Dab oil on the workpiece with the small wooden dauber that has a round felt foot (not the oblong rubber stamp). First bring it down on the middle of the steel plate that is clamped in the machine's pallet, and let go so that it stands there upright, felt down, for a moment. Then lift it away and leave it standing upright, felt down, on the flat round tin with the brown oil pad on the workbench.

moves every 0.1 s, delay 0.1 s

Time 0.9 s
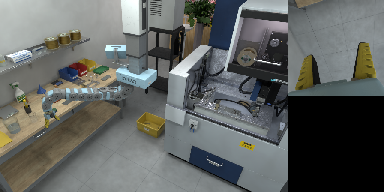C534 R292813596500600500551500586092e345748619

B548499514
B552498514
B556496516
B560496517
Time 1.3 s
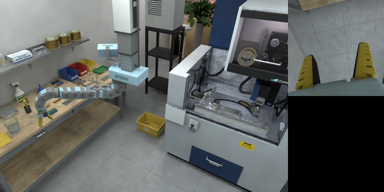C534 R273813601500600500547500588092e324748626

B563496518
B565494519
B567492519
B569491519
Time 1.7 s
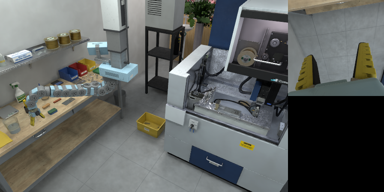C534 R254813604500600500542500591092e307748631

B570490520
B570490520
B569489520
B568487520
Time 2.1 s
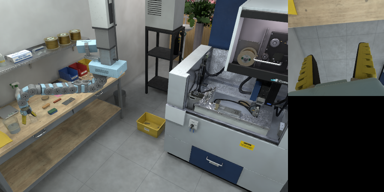C534 R229813610500600500536500593092e277748642

B567486519
B564486519
B561486518
B558485517
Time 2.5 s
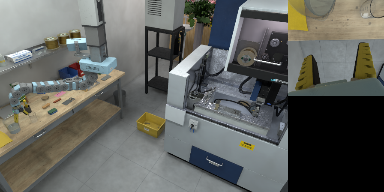C534 R209813616500600500530500595092e255748650

B555485516
B550486515
B545487514
B540488512
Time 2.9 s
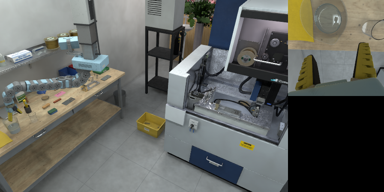C534 R194813620500600500526500597092e238748657

B535489510
B530490509
B524492508
B519494506
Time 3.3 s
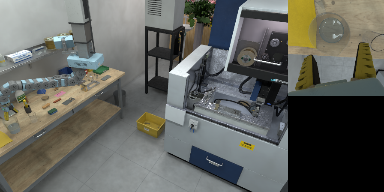C534 R184813623500600500523500597092e227748661

B513495503
B506497501
hold
hold
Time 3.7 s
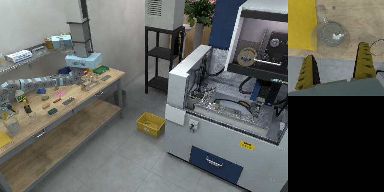C534 R182813624500600500522500597092e224748662

hold
hold
hold
R494501508500500501468
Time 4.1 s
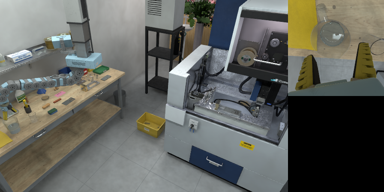C534 R182813624500600500522500597092e225748662

R488503517500499501500e491503517
R483505525500498502500e489503523
R479504530500498503500e487502527
R477506536501498503500e488502530
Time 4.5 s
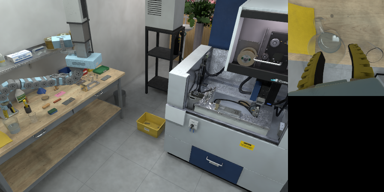C534 R175815634497600501520500598060e220750671

R472505539500498503500
R474508542500498503500
R473507544501498504500
R476507543500497504500
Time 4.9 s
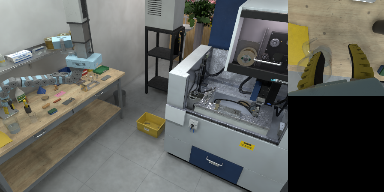C534 R163818653491600502517500599060e214753686

R479507545500497503500
R482509547501498503500
R485509547501498504500
R488507548500498505500
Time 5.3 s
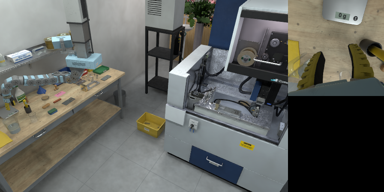C534 R155821671487599502513499599060e212758698

R491507549500498505500
R495509549500498505500
R497507547500498505500
R500506540500498504500
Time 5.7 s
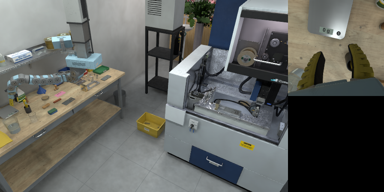C534 R152824695478597502510500600060e217768720

R502505532500498503500e513511523
R502504528500498503500e513516514
R501503524500499503500e513522503
R503503521501499502500e512524492
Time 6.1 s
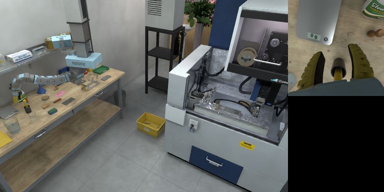C534 R152825707473596501507501600060e221773727

R503504518501499502500e510521489
R504505517e509517490
R503503517501500501500e507513491
R503503516501500502500e507511493
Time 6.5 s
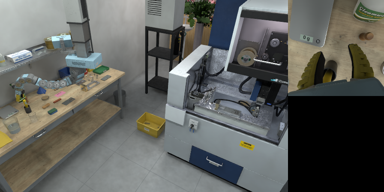C534 R154827717470595501506501600060e227783723

R504503522501499503500e509512494
R506505533501498503500e509516494
R507506538501499504500e505518495
R507507537501499504500e502520498
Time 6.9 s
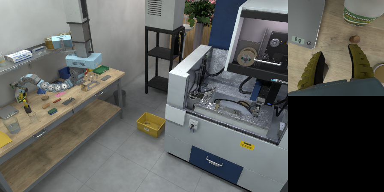C534 R156828730465594500504501600060e231790721

R506505532502499503500e501515502
R504503524502499502500
R502502516501499501500
R501501507
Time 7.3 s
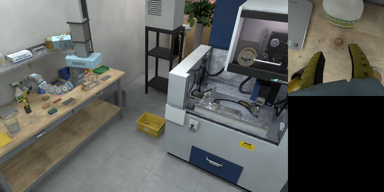C534 R159830742461592500502501600060e232795723

hold
hold
hold
R494507501
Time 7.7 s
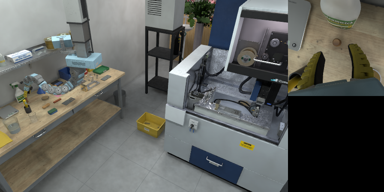C534 R159830742461592501502500600060e232795723

R489515502501500501500
R488522503
R487526501
R488524501
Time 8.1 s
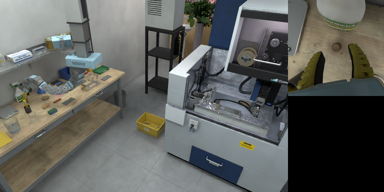C534 R153839743461592502502499600060e230800728

R491521500
R493515500
R496509501
R498505500
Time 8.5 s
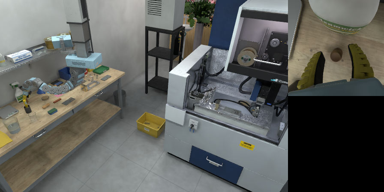C534 R150847743461592502502499600060e229803731

hold
hold
hold
R500500499500500500460
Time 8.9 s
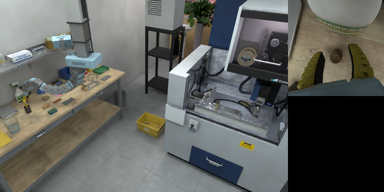C534 R150847743461592501502499600060e229804731

R500500499500500500460
R500500500500500500460
R500500501500500500460
R500500500
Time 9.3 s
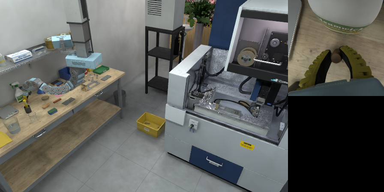C534 R150847743461592501502499600016e229804731

hold
R500499500
R501493500
R502485500
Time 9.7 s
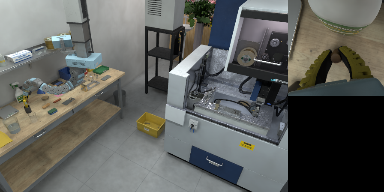C534 R150846743460592501502499600015e229803730

R503476499
R505468500
R509460500
R517457499500501499500
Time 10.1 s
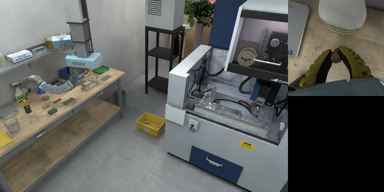C534 R152834743460592501502500600015e229798729

R527460498500505499500
R536468497500510498500e517476466
R543478496501514498500e523477458
R548485496501516498500e525484453
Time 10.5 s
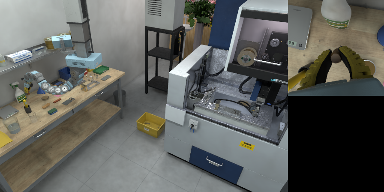C534 R168817742459591505515501599015e237786713

R550492496501517498500e524491454
R550494497501518497500e522493458
R547496497501517497500e519495464
R541496497501515498500
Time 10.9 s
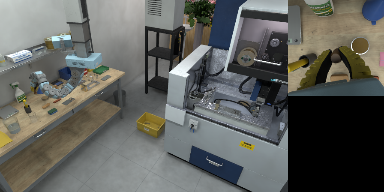C534 R190814741462592514539502592015e248782694

R534497497501512498500
R525497498501509498500
R513499500501505498500
R504500501
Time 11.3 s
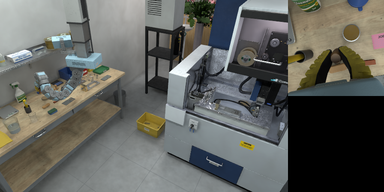C534 R201813740465592519550501587015e252781688

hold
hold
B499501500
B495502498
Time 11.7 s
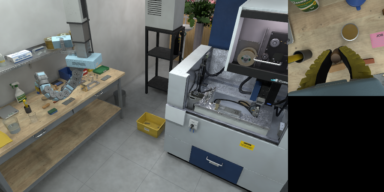C534 R202813740467592520551500586015e252781687

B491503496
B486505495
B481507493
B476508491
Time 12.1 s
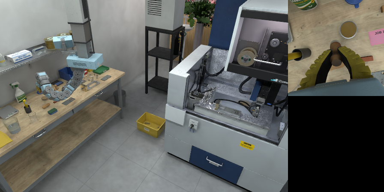C534 R207813739467592520552500585009e256781685

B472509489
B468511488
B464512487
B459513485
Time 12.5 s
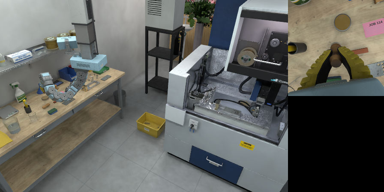C534 R220813736468592522555500583009e268781681

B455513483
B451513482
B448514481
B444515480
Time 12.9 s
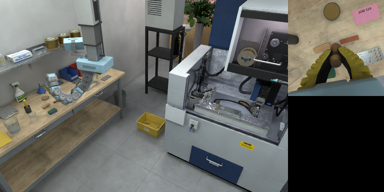C534 R241813733469592523560500580009e285781675

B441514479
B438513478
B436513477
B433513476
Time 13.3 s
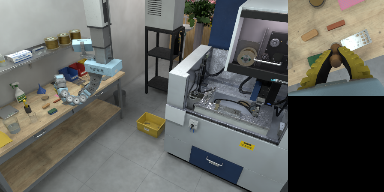C534 R263813728470592525564500576009e301781669

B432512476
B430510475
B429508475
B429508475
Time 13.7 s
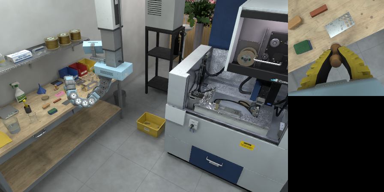C534 R297813722473592528571500571009e332781658

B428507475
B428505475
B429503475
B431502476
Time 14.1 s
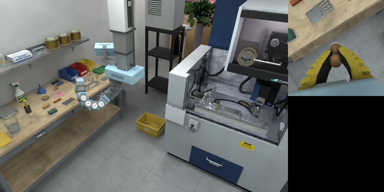C534 R329813715475592530576500565009e359781649

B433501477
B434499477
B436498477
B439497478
